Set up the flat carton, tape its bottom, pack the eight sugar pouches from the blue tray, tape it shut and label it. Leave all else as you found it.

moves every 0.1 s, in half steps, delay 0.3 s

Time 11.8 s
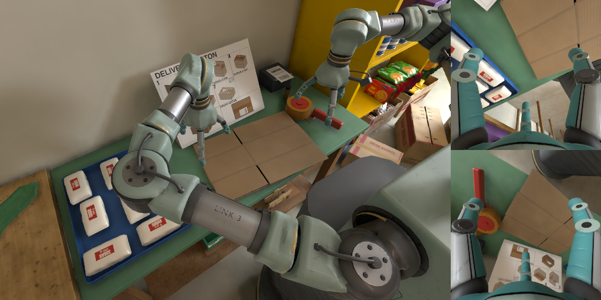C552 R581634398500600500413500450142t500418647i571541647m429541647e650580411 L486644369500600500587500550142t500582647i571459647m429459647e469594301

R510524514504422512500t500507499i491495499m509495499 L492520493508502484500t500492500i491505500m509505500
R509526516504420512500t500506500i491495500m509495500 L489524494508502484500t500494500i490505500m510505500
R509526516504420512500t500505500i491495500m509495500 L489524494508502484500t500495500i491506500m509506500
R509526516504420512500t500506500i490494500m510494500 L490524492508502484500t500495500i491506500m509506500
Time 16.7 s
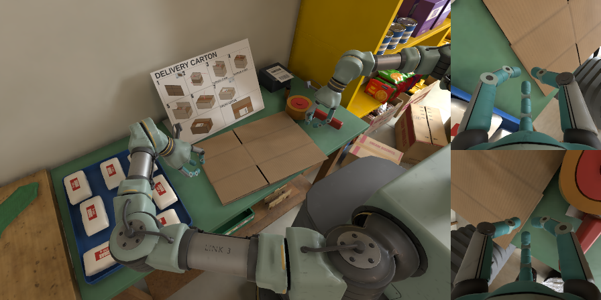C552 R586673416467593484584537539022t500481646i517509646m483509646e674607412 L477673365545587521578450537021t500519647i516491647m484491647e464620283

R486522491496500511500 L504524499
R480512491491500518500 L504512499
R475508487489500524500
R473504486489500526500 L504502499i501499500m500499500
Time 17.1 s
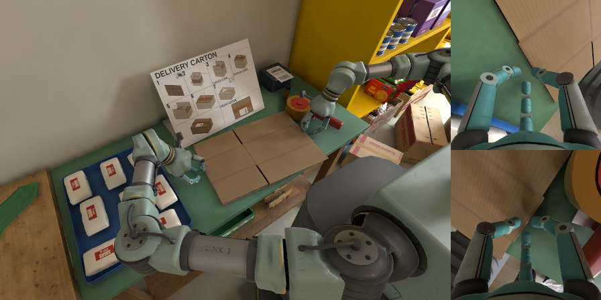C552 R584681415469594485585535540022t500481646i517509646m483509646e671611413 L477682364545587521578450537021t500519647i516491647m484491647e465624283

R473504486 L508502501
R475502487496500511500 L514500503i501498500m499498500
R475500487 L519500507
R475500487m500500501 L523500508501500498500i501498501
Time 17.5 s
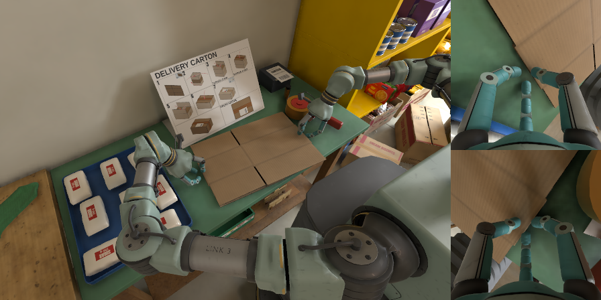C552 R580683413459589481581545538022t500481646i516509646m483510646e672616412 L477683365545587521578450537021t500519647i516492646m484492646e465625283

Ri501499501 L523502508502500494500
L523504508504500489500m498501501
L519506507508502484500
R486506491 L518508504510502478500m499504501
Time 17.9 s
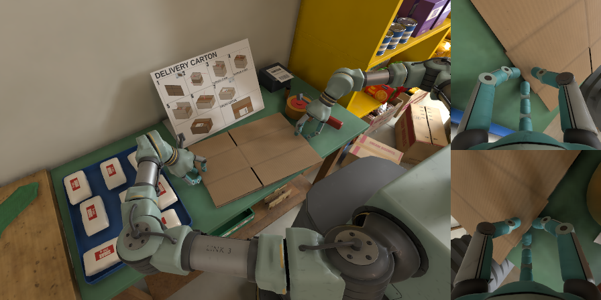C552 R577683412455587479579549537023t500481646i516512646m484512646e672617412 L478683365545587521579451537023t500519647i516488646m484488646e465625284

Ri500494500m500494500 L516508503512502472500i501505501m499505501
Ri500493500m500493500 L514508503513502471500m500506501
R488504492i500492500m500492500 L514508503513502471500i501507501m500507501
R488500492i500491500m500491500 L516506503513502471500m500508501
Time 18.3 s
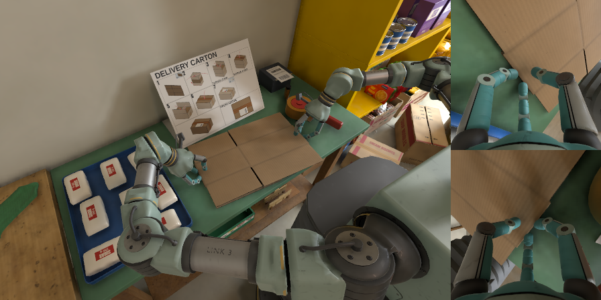C552 R577683412456587480579549537026t500481646i516515647m484515647e671617412 L479682366549584524576446536026t500519647i515484646m484484646e465626283

R488496492m500490500 L518504504513502471500i501508501m500509501
R489490490499498504500i501490500m500489500 L519498507513502469500i501509501m499509501
R490484492496498511500i501489500 L519492507513502469500i501509500m499510500
R492480493491498518500m501488499 L519486507513502469500i502510500m499511500
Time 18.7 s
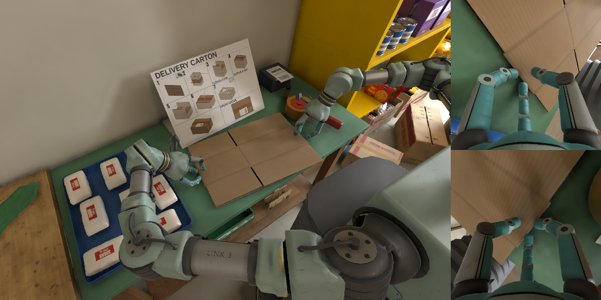C552 R576682412456587480579549537026t500481646i515515647m484515647e671617412 L478682365559576529568435533026t500519647i515485647m484485647e466629282

R494476494489498526500i500487498m501487498 L520482505512502472500i502511499m499511499
R494476492488498528500i499486498m501486498 L520480505513502477500m499512499
R495480490489498524500i499485497m501485498 L520480505512502479500i502512498m498513499
R493486491493498519500i500485497m500485498 L518484504509502482500i502513498m498513499
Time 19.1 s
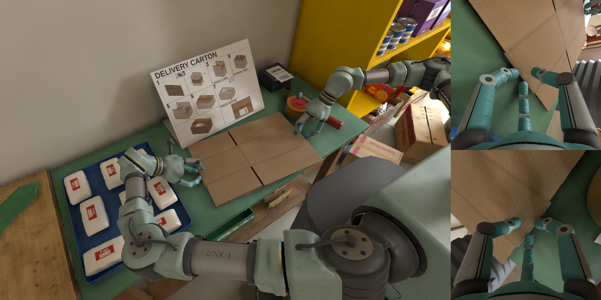C552 R577681412454586478578551536027t500481646i516516648m484516648e672617412 L478682365568565533559424529025t500519647i515485648m485485648e466632282

R489492490495498513500i500484497m500484497 Li502513498m497513499
R487496489i500484497m499484497 L521492507504502489500i502511498m496512499
Rm498484497
L523494508m495508500
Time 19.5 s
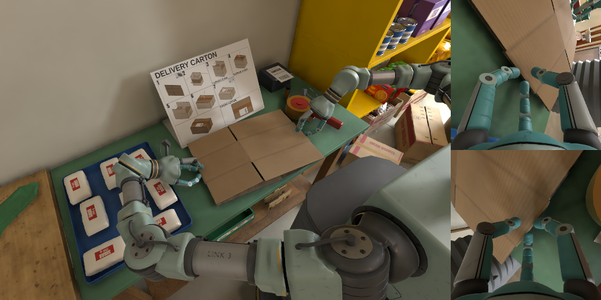C552 R577678412445579474572561533024t500481646i516513647m485513647e678620410 L477679365574557536551418525022t500519647i516490647m486489647e467633282

Ri501487498m497486498 Li502505500m495506501
Lm494504502
R484496486498498506500i501489498m497488499 L522494510i502504501
R483484483493498514500i501490499 L521482507506504489500i502503502m494503503
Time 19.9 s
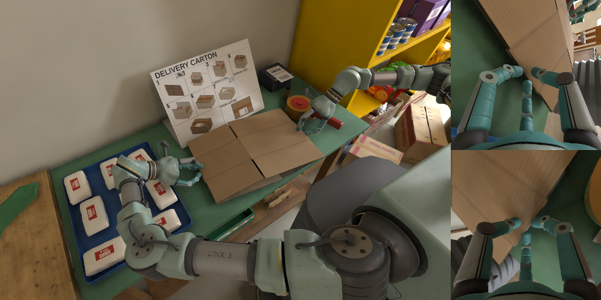C552 R578678413443578474571563533020t500481646i516508646m485509646e679620409 L477679364575555537549416524019t500519647i517495645m485495645e467633282

R481470483488498528500i501491499m496490500 L519468507509504482500i502502502m494502503
R481460483483498536500 L518456504513502475500i502502502m493502503
R479454482481498542500i501492499 L518450504515502471500i503502502
R477450481479498546500i501492500m495491501 L516446503515502469500m493502502
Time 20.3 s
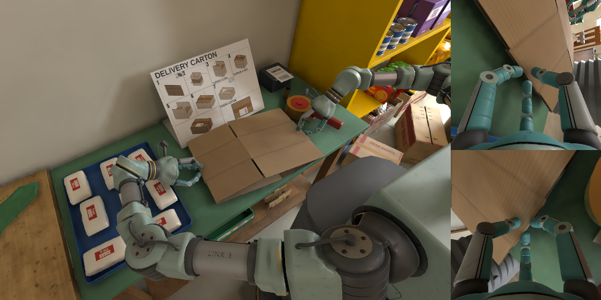C552 R578678413442577473570564532020t500481646i516507646m485507645e679621409 L477678364576554537548416524019t500519647i516494645m485494645e467633282

R472444477479498548500 L515440501516502467500i504501502
R468442476479498548500i503496501m494495502 L511436500516502467500i505500502m494500502
R466438475477498547500m493496502 L509432499515502465500i506499502
R468434478479500548500t500503499i504499501m494500502e496548488 L506430496515502465500i506498502m494499503
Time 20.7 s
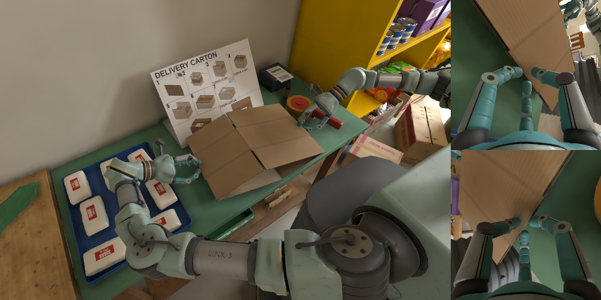C552 R576671412429562467556578526018t500481647i516503645m485504645e684625407 L477671364582542539538409518019t500519647i515494646m484493646e467634283

R473432482478500550500t500504499i504500502m495501502e495552485 L503428497514500467500m495498502
R478432484478500550500t500505499i503501501m497502501e493554485 L504428495515500469500i503498501
R482436485477500547500i502502501m498502501 L506430496513500471500m499499500
R483436488475500540500m499502500 L508430496508500471500i501499500m501499500
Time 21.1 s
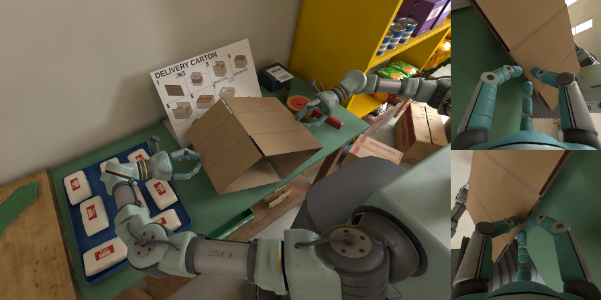C552 R571661408417539460535592516022t500478647i517502646m481502647e685632404 L478662364588524541522403511023t500519647i518492647m481493648e468634284

R483438488471500532500t500503499i501502501m499500500 L510432495499498472500i500499499m502500499
R485436488467500516500i500503500m500500499 L514432490486496474500i499500499m502500499
R488438485460498499500m500500499 L518434485473496475500m503500499
R492440487456496486500t500501499i499503500m501501499 L519440481460496475500i498500499
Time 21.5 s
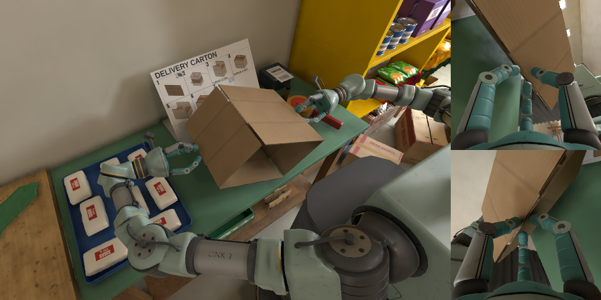C552 R568651406410513458512599505023t500481647i519505647m480506648e685640402 L478651364590508543506400504026t500519647i519491648m479491648e468635284

R494448487452494479500i498503500m502501500 L522446480454496475500m502500499
R495456490449494476500m503501500 L520456480450494474500i498501500m502500499
R495464490448494473500t500499500i499500499m503502500 L521462478448494473500i498501500m502500499
R496468488446494472500t500498501 L521468478448494473500m501500500
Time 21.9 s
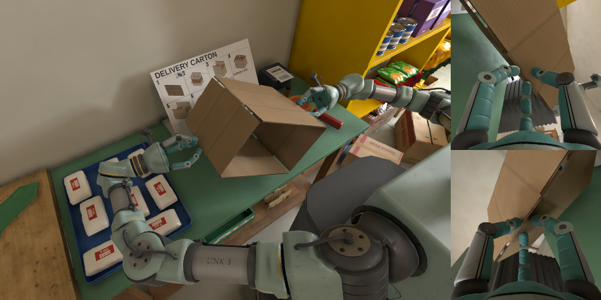C552 R566641404410501456508599485023t500483646i518508647m480507647e683641402 L479641362590500544493401515025t500519647i519490647m482490647e467633278

R496470488448494473500m502501500 L521470476449494471500i499501500
R496474488446494472500 L521472476449494471500
R496480488449494471500e489470513 L521478476447494470500
R496490488447494470500m499499500e487474512 L521488478447494470500
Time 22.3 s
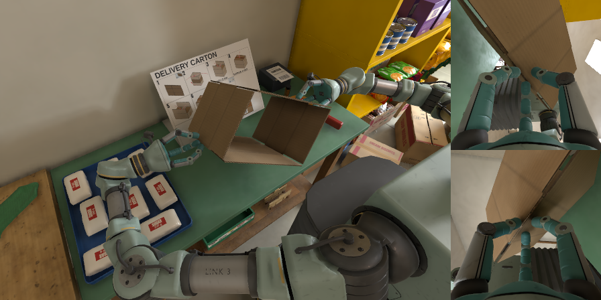C552 R565635403412500453522589460022t500482646i517510646m484510646e682636404 L482635359588500547479411540022t500519647i517490646m484490646e465630270

R496498488449494469500 L521498478447494470500
R495506490448494469500m498499501 L521508478448494469500
R495512490448494469500 L521510478448494469500
R495514490448494469500 L521514478449494469500
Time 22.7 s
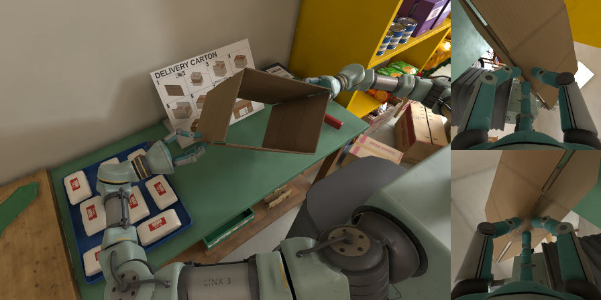C552 R564632401413500450536570438022t500481647i517510646m485510646e681632406 L485632356587500550464430562022t500519647i516491646m484490647e465627263

R496520488449494469500 L521518478449494469500e502488471
R498528489453494471500i500500501 L520528480453494471500e502492477
R497538490455496471500m498500501 L517538483455494471500i500499501e502496484
R497546490457496472500t500500499 L515544486457496472500
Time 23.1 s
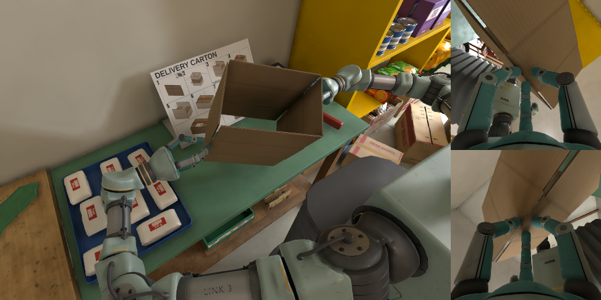C552 R563634400415501447548543424022t500481647i516510646m484510647e680630407 L487634353585500553452457577022t500519647i516491646m484490647e465625257

R496550492460496475500m499500500 L515548488460496475500
R496550492473496482500 L512548491473498482500
R498550495484498490500t500501500i500499500 L510548495484498490500i499500500
R499546496m501500500 L507548498
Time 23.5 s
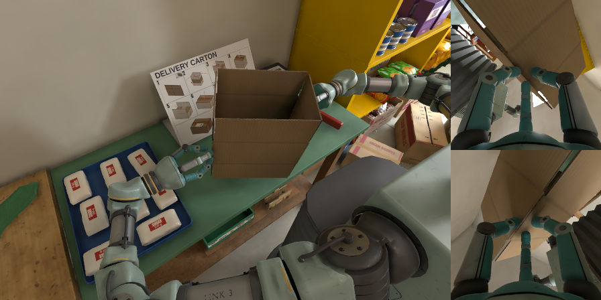C552 R563639399417500445555514418023t500481647i517510647m483509647e678630408 L490639350583500556445485582022t500519647i517491647m484490647e466624253

R501544496 L506546500
R501532498 L504534499
R501518498m500500499
hold
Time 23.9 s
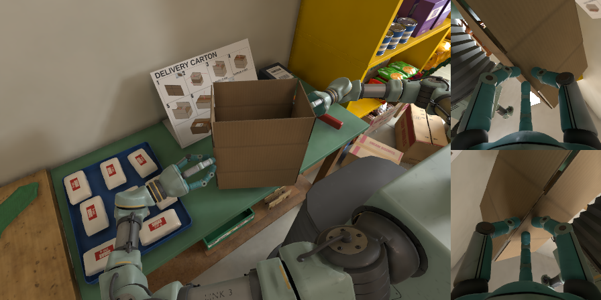C552 R562647398418500443557500418023t500480647i517510647m483510647e676633408 L491647349583500557443500583022t500519647i517491647m484490647e466626253

Rt500501500
Ri501499500
Rt500501500
R499498497 L506496502i501500500
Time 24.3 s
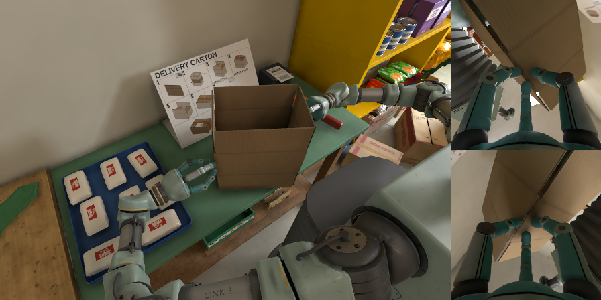C552 R562652398418500443557500418022t500481647i516510647m484510646e675636407 L491652349582500557443500582022t500519647i516491647m484490647e466628254

R485496488 L519496513i501500499
R468496478i502499500 L536496525
R451496470 L549496536
R444496465e454506511 L554496538
R443496465 L555496541i500500501m498500501
R444496465 L554496538m498499501
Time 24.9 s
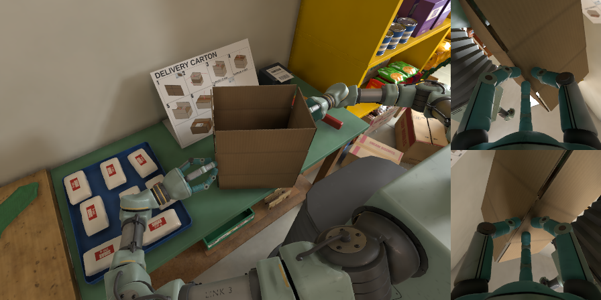C552 R560652397418500443557500418022t500481647i516509646m483510646e674636407 L493652351582500557443500582021t500519647i516491646m485491646e466628254

R461496473t500499500i502501501 L540496529
Rm500500501 L524496515
Ri502502501
Lt500501500m501500500
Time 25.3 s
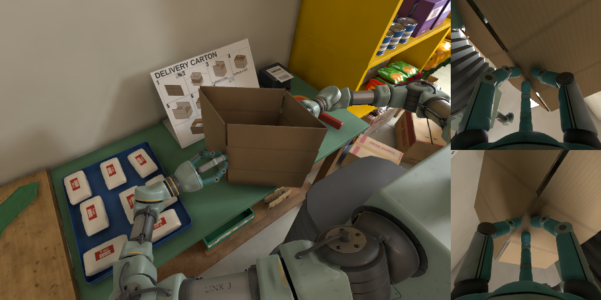C552 R551652392418500443557500418021t500482647i516508646m484510646e667637409 L501652357583500556444500583022t500519647i517491647m484491646e466630258

hold
R497498497i501501501m499499501
Rt500496500i505504501m494501501 L508496501t500506501i504498500m496498500
R496498494500494500500t500487500i514509501m485506501 L510496501500496500500t500517501i511493500m489494500
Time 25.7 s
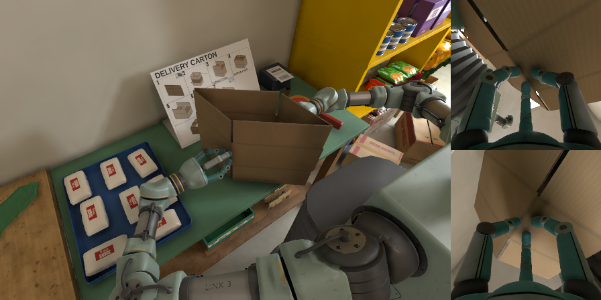C552 R549651390418500443557500418022t500481647i517509646m484510646e665637409 L503652359582500557443500582022t500518646i517491647m483490647e466631259

R497498490500486500500t500480500i524514500m475512500 L514496503500492500500t500525501i517490500m482490500
R496498488500480500500t500476500i533518498m467517498 L516496502500486500500t500531499i521487500m478488500
R498498489500476500500t500479500i532518495m467518496 L516498502500484500500t500533496i520488500m480489500
R499498491500474500500i512507499m475514495 L513498500500482500500t500526495
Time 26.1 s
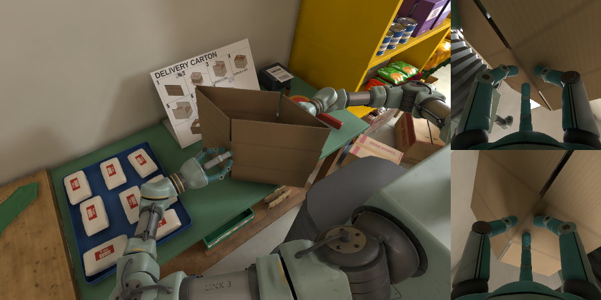C552 R548652390418500442558500418039t500472647i523514647m478513646e665638409 L503652359582500558442500582039t500529647i523487647m477487647e466631259

R499496491500474500500i498499501m484508496 L512498502500484500500
R499496491500474500500i492495502m499500500 L514498503500484500500t500505499
R499496491500476500500i492495502m511494504 L514498503500484500500t500498502
R498498489500476500500i494496501m514493504 L515498501500482500500t500493503
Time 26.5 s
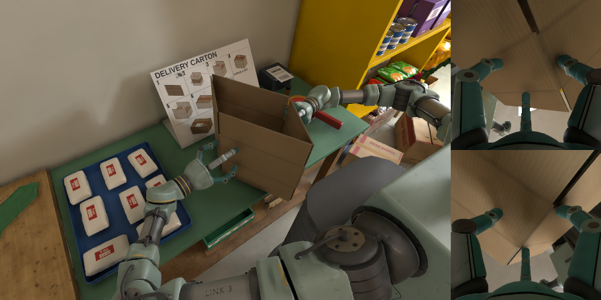C552 R548652388426500432568500426104t500448647i553531645m442533643e659637410 L505652360576500565435500576097t500567643i544474647m456475647e467630255

R499498491500476500500m511495503 L515496501500484500500t500490503
R499496491i496497501 L513496500500488500500t500488503
Lt500489502
Ri495497500m503498500 Lt500490502
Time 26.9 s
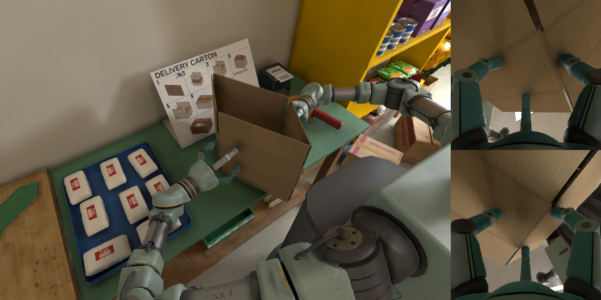C552 R548652386436500423577499436094t500447647i547527647m450528646e652636411 L506652361570500571429500570099t500567644i546473647m455474647e467630252

Rm501499500 Lt500492501
Lt500493501
Lt500495500
hold
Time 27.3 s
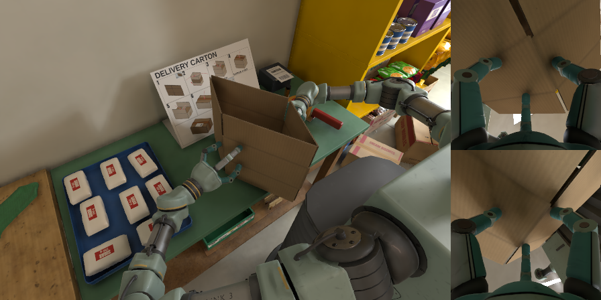C552 R548652386441500420580499441090t500447647i546526647m454527647e648635411 L507651361567500574426500567091t500555647i546473647m455474647e468630250

R503496497i498498500 L502498501500502500500
R508498488499508502500 L498498506500508500500
R516498478499516502500 L496498511500516500500t500500499
R521498471499522502500 L493496514500522500500
